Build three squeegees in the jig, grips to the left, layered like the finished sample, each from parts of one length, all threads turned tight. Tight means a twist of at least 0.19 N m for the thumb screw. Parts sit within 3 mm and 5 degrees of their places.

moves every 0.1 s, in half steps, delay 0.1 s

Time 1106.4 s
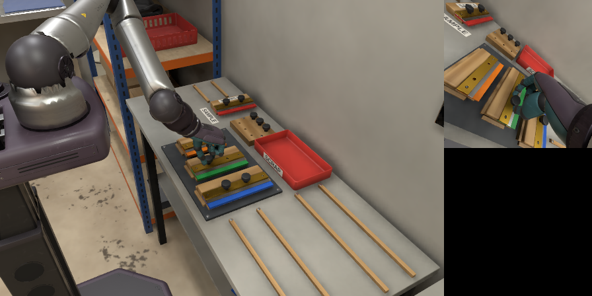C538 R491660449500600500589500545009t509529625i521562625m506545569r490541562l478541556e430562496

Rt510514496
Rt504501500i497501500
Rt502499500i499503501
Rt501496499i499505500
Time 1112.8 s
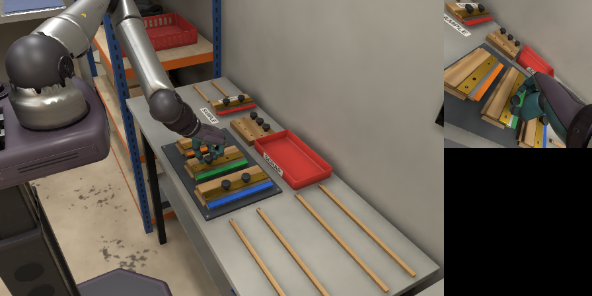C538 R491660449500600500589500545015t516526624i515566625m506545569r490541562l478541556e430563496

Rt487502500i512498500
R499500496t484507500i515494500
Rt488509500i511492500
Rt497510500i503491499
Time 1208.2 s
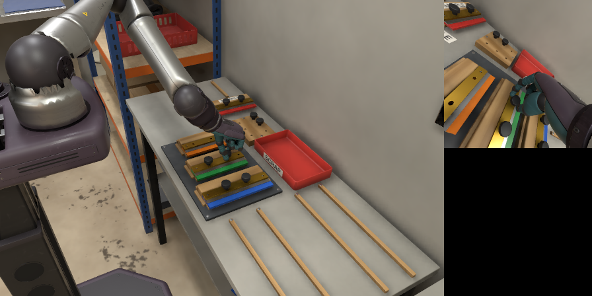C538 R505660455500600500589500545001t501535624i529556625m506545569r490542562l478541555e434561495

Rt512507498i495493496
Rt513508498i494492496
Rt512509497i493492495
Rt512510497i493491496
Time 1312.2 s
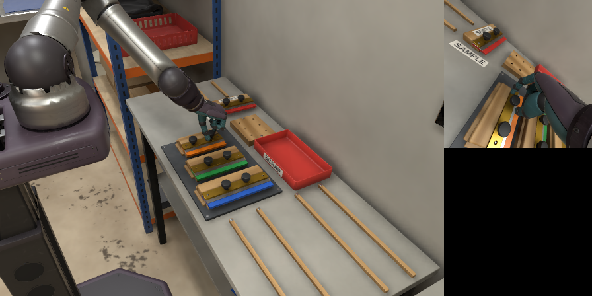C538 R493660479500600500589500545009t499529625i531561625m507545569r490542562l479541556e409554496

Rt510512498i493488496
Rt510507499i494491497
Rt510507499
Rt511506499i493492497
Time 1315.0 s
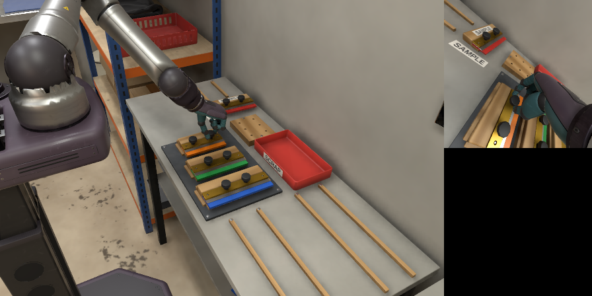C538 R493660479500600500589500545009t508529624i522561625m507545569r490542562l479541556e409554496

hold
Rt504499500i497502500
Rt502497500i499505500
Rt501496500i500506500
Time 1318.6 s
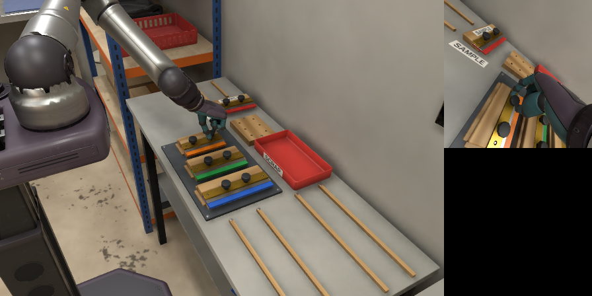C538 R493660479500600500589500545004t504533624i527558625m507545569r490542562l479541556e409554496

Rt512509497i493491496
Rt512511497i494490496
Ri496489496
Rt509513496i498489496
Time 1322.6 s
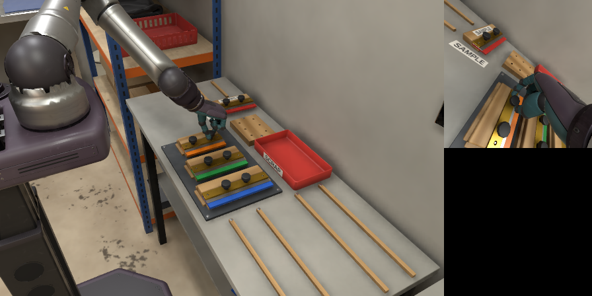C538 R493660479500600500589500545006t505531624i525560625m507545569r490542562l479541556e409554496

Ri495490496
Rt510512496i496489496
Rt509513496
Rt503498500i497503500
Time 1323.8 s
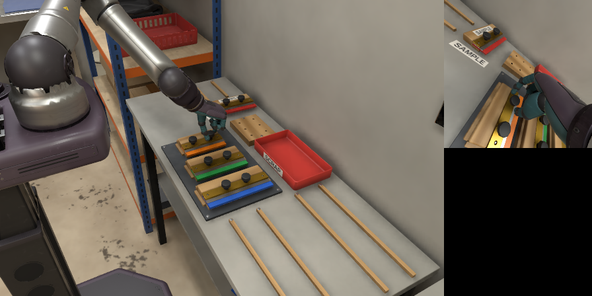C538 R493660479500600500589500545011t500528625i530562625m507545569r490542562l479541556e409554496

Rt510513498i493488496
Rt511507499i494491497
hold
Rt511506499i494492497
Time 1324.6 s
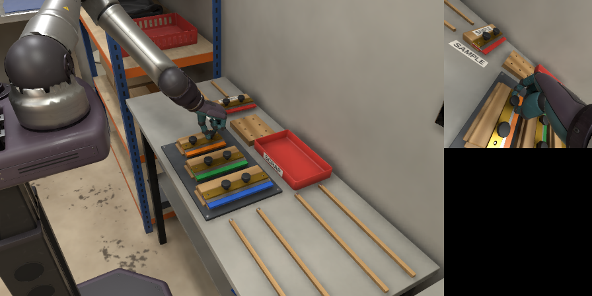C538 R493660479500600500589500545007t506530624i524560625m507545569r490542562l479541556e409554496

Rt511512496
R499500498i497489496
Rt504499500i497502500
Rt502497500i498505500
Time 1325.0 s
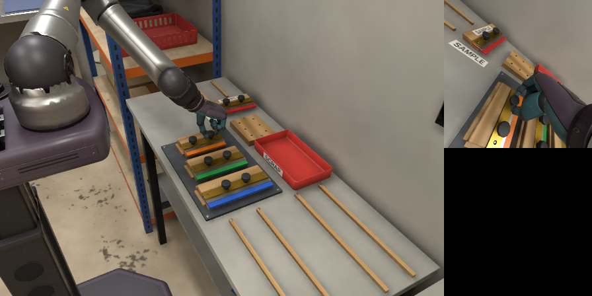C538 R493660479500600500589500545011t513527624i517562625m507545569r490542562l479541556e409554496

Rt502496500i500506500
Rt498497500i504504500
Rt491500500i510500500
Rt486505500i514495500
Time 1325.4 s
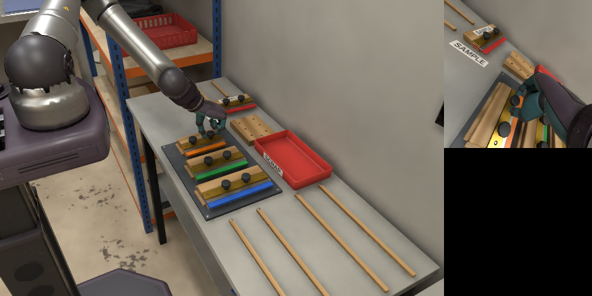C538 R493660480500600500589500545018t515524624i516567625m507545569r490542562l479541556e409555496

Rt486508500i513493500
Rt493509499i506492499
Rt502511499i498490498
Rt509512499i493487497
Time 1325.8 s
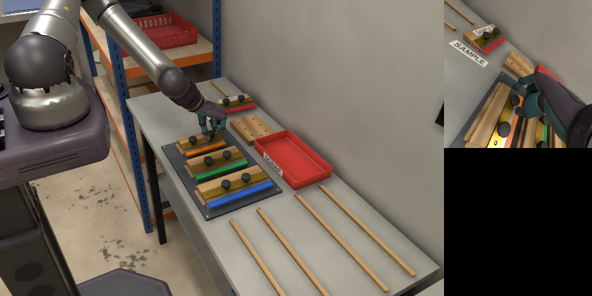C538 R493660479500600500589500545008t500530624i531561625m507545569r490542562l479541556e409555496

Rt511508499i493490497
Rt510507499
Rt511506499
Rt511507498i494492496
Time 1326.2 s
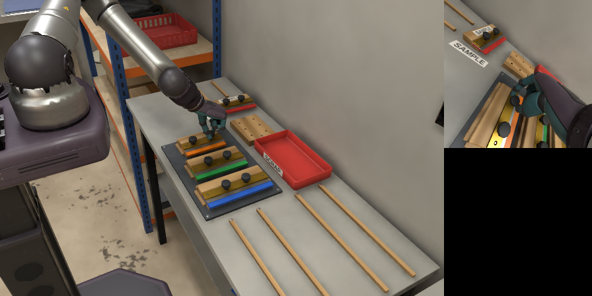C538 R493660480500600500589500545003t503533624i528558625m507545569r490542562l479541556e409554496

Rt512508498i494492496
Rt512509497i493491495
Rt512510497i494490496
Rt511511496i495490496
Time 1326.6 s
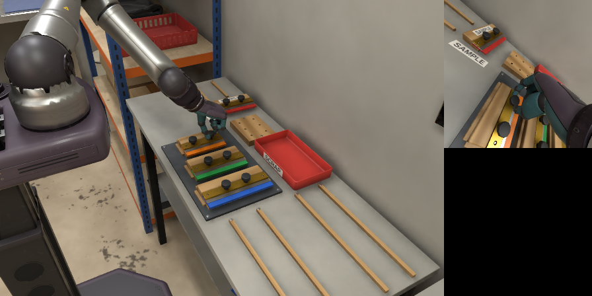C538 R493660479500600500589500545008t507530624i523561625m507545569r490542562l479541556e409555496

Rt510512496i497489496
Rt505500500i497501500
Rt503498500i498504500
Rt502496500i499506500
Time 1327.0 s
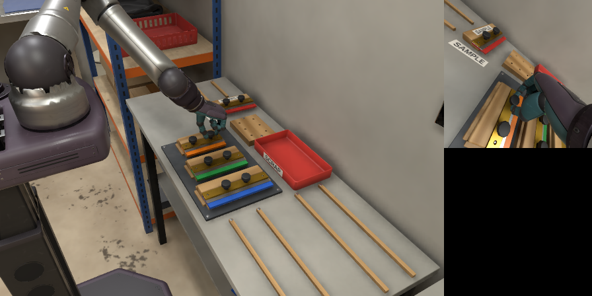C538 R493660479500600500589500545012t514527624i516562625m507545569r490542562l479541556e409555496

Rt500497500i502504500
Rt493499500i507502500
Rt487503500i512497500
Rt485507500i513493500
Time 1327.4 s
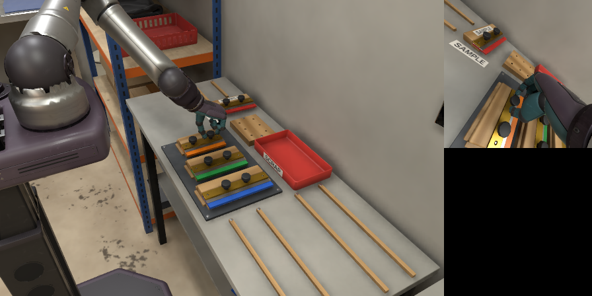C538 R493660480500600500589500545018t513523624i518567625m507545569r490542562l479541556e409555496

Rt490508500i509492500
Rt499510499i501491499
Rt507512499i495489498
Rt510513498i493488496
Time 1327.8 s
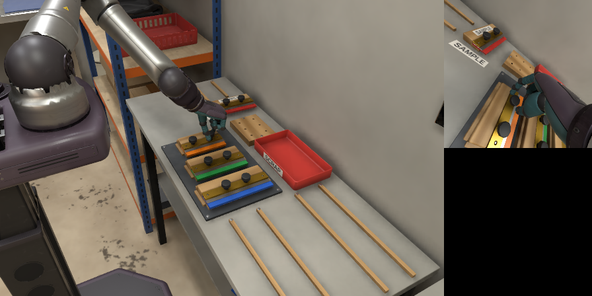C538 R493660479500600500589500545006t500531624i531559625m507545569r490542562l479541556e409555496

Rt511507500i495491497
Rt511506499i495491496
Ri494492496
Rt511507498
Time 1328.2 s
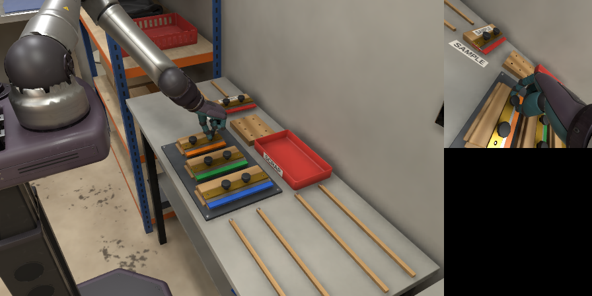C538 R493660479500600500589500545003t503534624i528558625m507545569r490542562l479541556e409554496

Rt512508497i494491496
Rt512509497i494491496
Rt512510497i494490496
Rt511512497i495489496
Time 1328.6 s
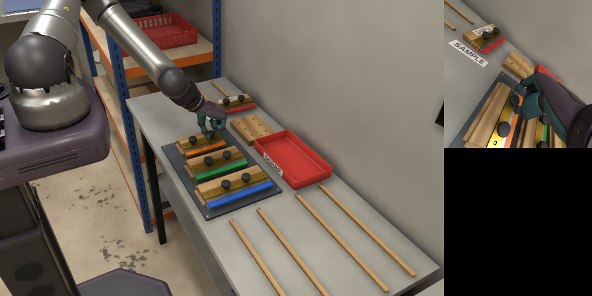C538 R493660479500600500589500545008t508530624i523561625m507545569r490542562l479541556e409555496

Rt510513496i497489496
Rt504499500i497502500
Rt503496499i499505500
Rt501496500i501506500
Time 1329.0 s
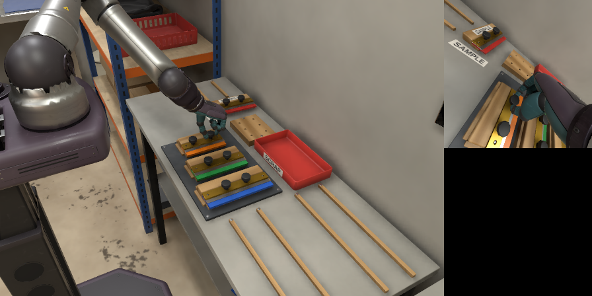C538 R493660479500600500589500545011t514527624i515562625m507545569r490542562l479541556e409555496

Rt497498500i505504500
Rt489501500i510499500
Rt485505500i514495500
Rt487507500i512493500
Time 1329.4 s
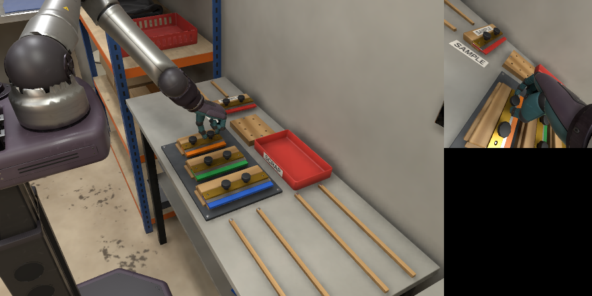C538 R493660480500600500589500545017t511524624i520567625m507545569r490542562l479541556e409555496

Rt496509500i505492500
Rt504511499i497489498
Rt510513498i493487496
Rt511508499i494490497
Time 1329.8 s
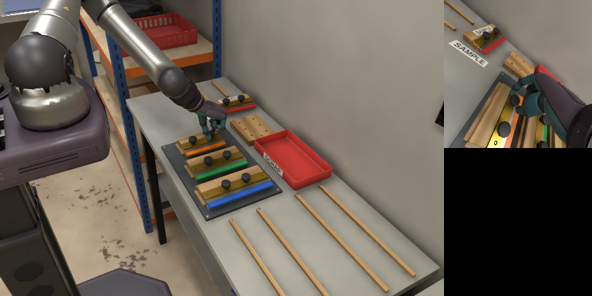C538 R493660479500600500589500545004t501533624i530558625m507545569r490542562l479541556e409555496

Ri494491497
Rt510506499
Rt511507498i494491496
Rt511508498i493491496
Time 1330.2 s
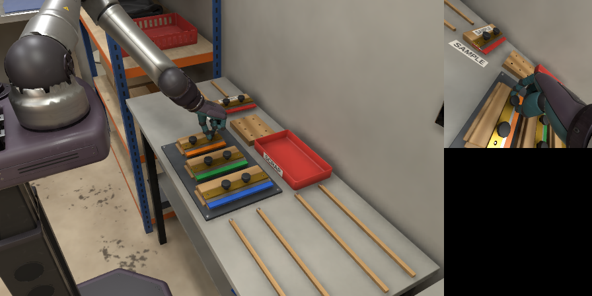C538 R493660479500600500589500545004t504533624i528558625m507545569r490542562l479541556e409555496

Rt512509497i493491495
Rt512510497i493491496
Rt512512497
Ri497489496
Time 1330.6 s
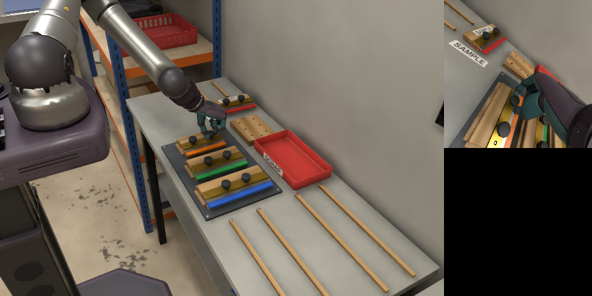C538 R493660479500600500589500545010t509529624i520561625m507545569r490542562l479541556e409555496

Rt505500500i497501500
Rt503497499i498504500
Rt501496499i499505500
Rt499497500i503504500
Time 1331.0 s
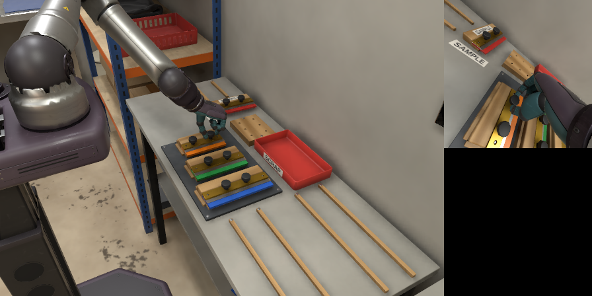C538 R493660479500600500589500545013t514526625i515564625m507545569r490542562l479541556e409555496

Rt492500500i508501500
Rt486504500i513497500
Rt485507500i513493500
Rt492508500i508492500
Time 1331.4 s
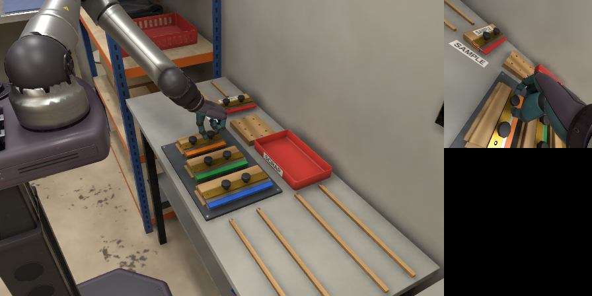C538 R493660480500600500589500545016t508524624i523566625m507545569r490542562l479541556e409555496

Rt501510499i500490498
Rt508513499i494488497
Rt510512498i493488496
Rt510507499i494491497
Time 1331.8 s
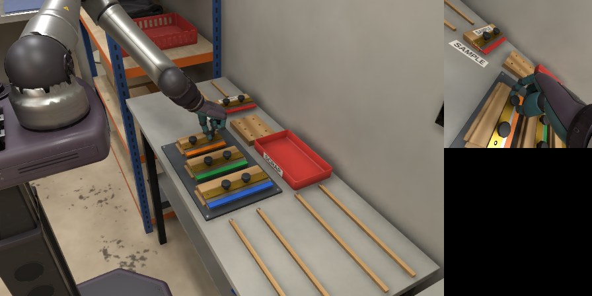C538 R493660479500600500589500545002t502534624i530557624m507545569r490542562l479541556e409555496

Rt511506499
Ri494492496
Rt512507498i494492496
Rt512508498i493491496
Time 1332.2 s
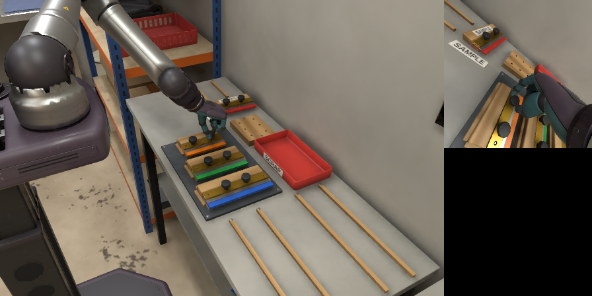C538 R493660479500600500589500545004t504532624i527558625m507545569r490542562l479541556e409555496

Rt513510497i494491496
Ri495490496
Rt510512496i496489496
Rt509513496
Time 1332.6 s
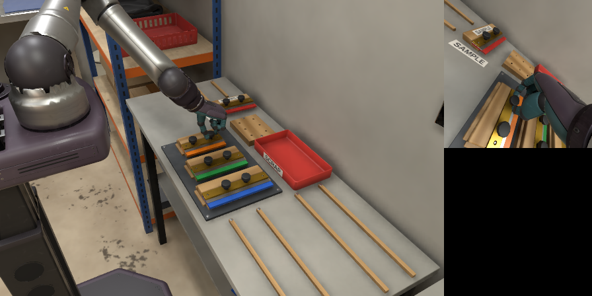C538 R493660479500600500589500545010t511528625i520562625m507545569r490542562l479541556e409555496

Rt504498500i497503500
Rt502496500i499506500
Rt500496500i501506500
Rt495498500i506503500
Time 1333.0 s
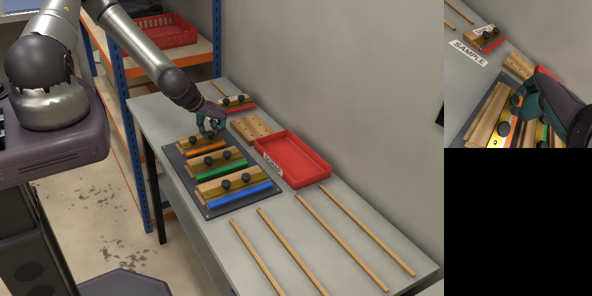C538 R493660479500600500589500545014t515526625i515564625m507545569r490542562l479541556e409555496

Rt488502500i511498500
Rt485506500i514494500
Rt489508500i510492500
Rt497509499i503491499
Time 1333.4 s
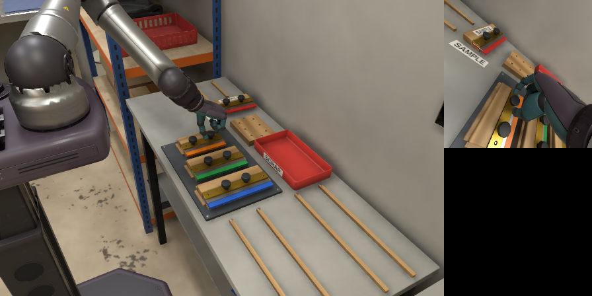C538 R493660480500600500589500545015t504525625i526565625m507545569r490542562l479541556e409555496

Rt506512499i496489498
Rt510513498i493488496
Rt511507499i494491497
hold
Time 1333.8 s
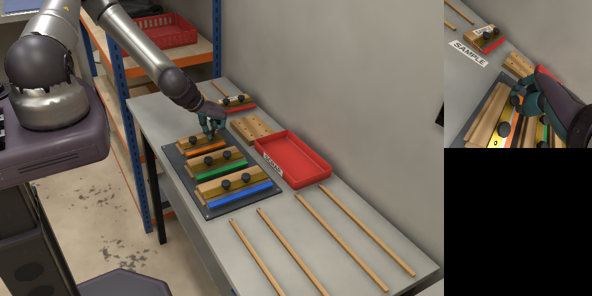C538 R493660479500600500589500545002t502534624i529557625m507545569r490542562l479541556e409555496

Rt511507499i494492497
Rt511508498i494491496
Rt511508498i493491496
Rt512509497i494491496
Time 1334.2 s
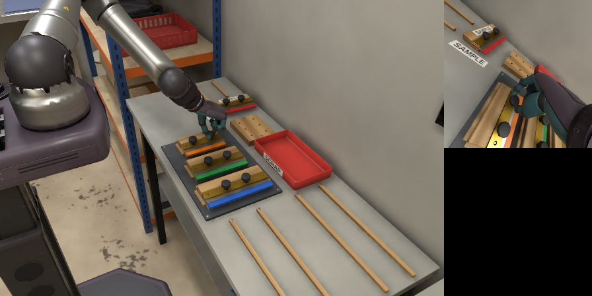C538 R493660479500600500589500545006t505531624i526559625m507545569r490542562l479541556e409555496

Rt512511497i495490496
Rt511512496i496489496
Ri497489496
Rt504499500i496502500
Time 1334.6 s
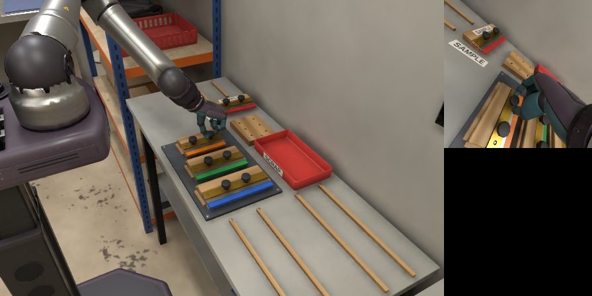C538 R493660479500600500589500545010t512528625i519562625m507545569r490542562l479541556e409555496

Rt502497500i498505500
Rt502496500i500506500
R499500498t498497500i504504500
Rt491500500i510500500
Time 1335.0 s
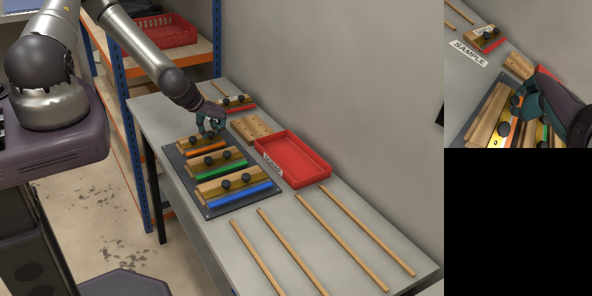C538 R493660479500600500589500545016t515525625i515565625m507545569r490542562l479541556e409555496

Rt486505500i514495500
Rt486508500i513493500
Rt493509499i506492499
Rt502511499i498490498
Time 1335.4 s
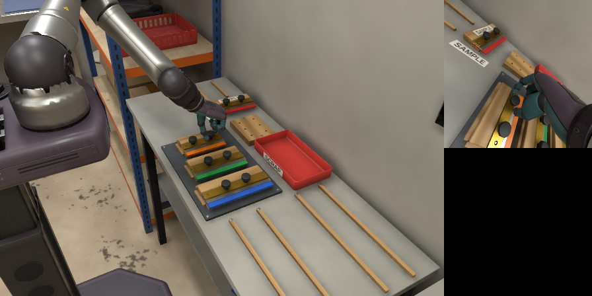C538 R493660480500600500589500545012t502527625i529563625m507545569r490542562l479541556e409555496

Rt509513498i493488496
Rt511508499i493490497
Rt510506499
Rt511506499i495491497
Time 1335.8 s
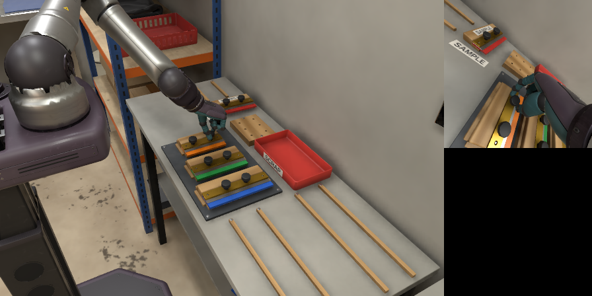C538 R493660479500600500589500545002t502535624i529557624m507545569r490542562l479541556e409555496

Rt511507498i495491496
Rt511508498i493491496
Rt512509498i493491496
Rt512510497i493491496
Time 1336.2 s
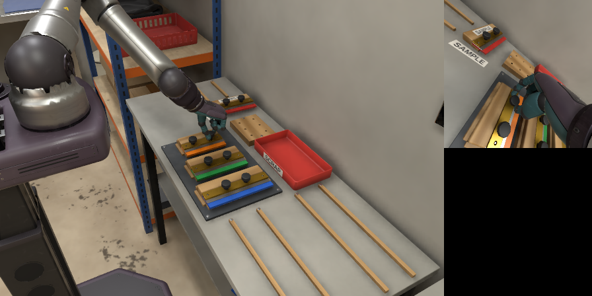C538 R493660479500600500589500545006t506531624i525559625m507545569r490542562l479541556e409555496

Rt511511497i495490496
Rt510512496
Rt505500500i497501500
Rt503498500i498503500
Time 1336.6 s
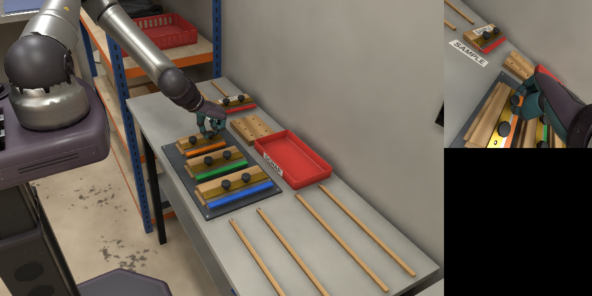C538 R493660479500600500589500545011t513528625i517562625m507545569r490542562l479541556e409555496

Rt502496500i499505500
Rt500497500i502504500
Rt493499499i507502500
Rt487503500i512498500
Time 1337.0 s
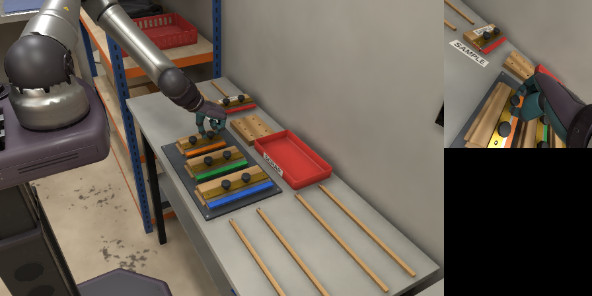C538 R492660480500600500589500545017t515524625i516566625m507545569r490542562l479541556e408555496

Rt485507500i514494500
Rt490508500i509492500
Rt499510499i501491498
Rt507512499i494488497
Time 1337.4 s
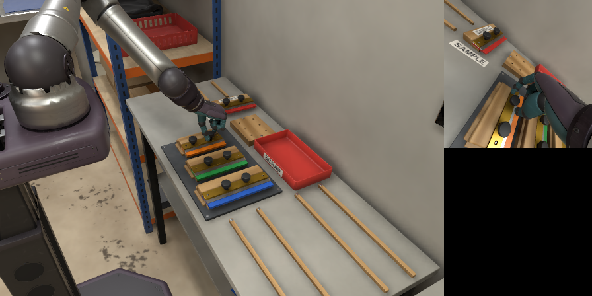C538 R493660479500600500589500545010t500529625i531562625m507545569r490542562l479541556e409555496

Rt510512498i493488496
Rt511507499i495491497
Ri495491497
Rt511506499i494492497
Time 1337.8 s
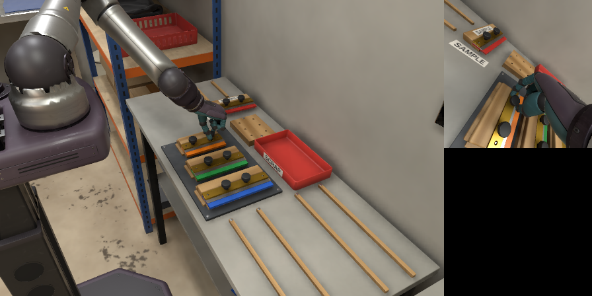C538 R493660479500600500589500545002t502535624i528557625m507545569r490542562l479541556e409555496

Rt511507498
Rt512508498i494491496
Rt512509497i494491496
Rt512510497i494490496
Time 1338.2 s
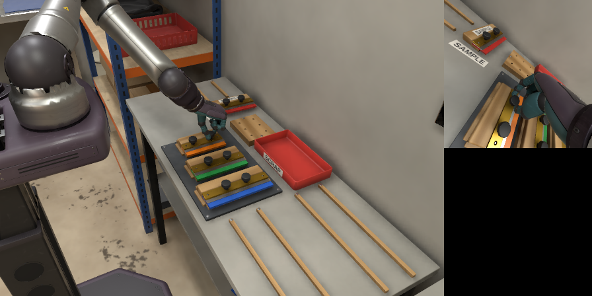C538 R493660479501600500589500545007t506531624i524560625m507545569r490542562l479541556e409555496

Rt511512496i495489496
hold
Rt504499500i497502500
Rt503496500i499505500
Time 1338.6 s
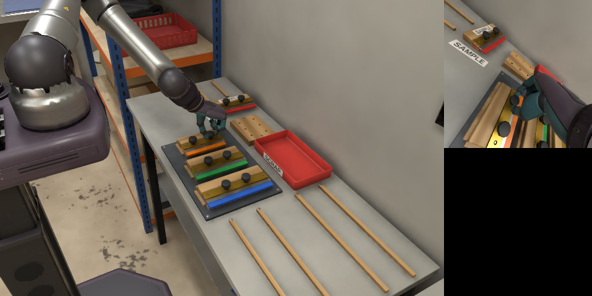C538 R493660479500600500589500545011t513528624i516562625m507545569r490542562l479541556e409555496

Rt501496500i500506500
Rt496498500i505504500
Rt489501500i511499500
Rt485505500i514495500
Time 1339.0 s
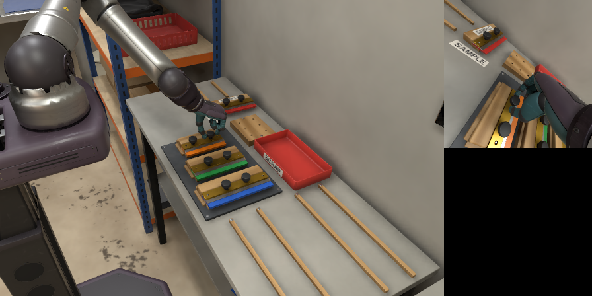C538 R492660480500600500589500545018t514524624i516567625m507545569r490542562l479541556e408555496

Rt487507500i512493500
Rt496509499i505492499
Rt505511499i497489498
Rt510513498i493487496
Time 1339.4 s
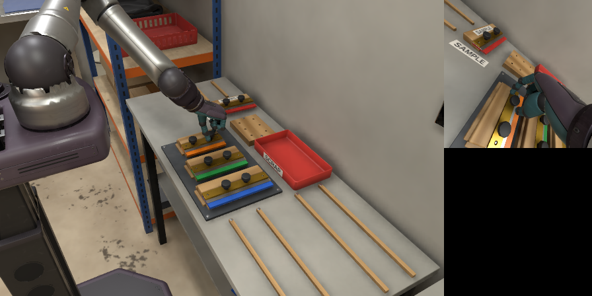C538 R493660479500600500589500545008t499530624i531561625m507545569r490542562l479541556e409555496

Rt511508500
Ri494491497
Rt511507499
Rt511507498i493492496
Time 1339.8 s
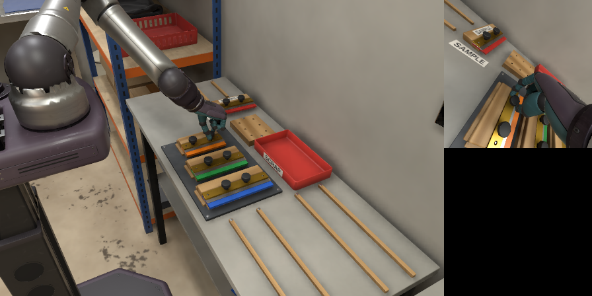C538 R493660479500600500589500545003t503534624i529557625m507545569r490542562l479541556e409555496

Rt511508497i493491495
Rt512509497i493491496
Rt512510497i494490496
Rt511512496i495489496
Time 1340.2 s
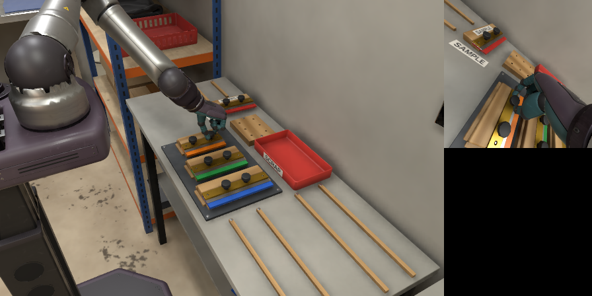C538 R493660479500600500589500545008t507530624i522561625m507545569r490542562l479541556e409555496

Rt510513496i497489496
Rt504500500i497501500
Rt503497500i499504500
Rt501496500i499506500
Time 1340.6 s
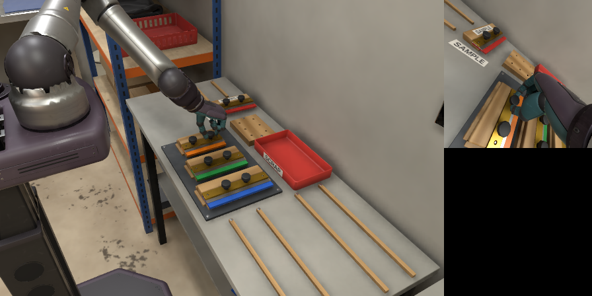C538 R493660479500600500589500545012t514527624i516562625m507545569r490542562l479541556e409555496

Rt499497500i503504500
Rt492500500i509501500
Rt486504500i513496500
Rt485507500i513493500
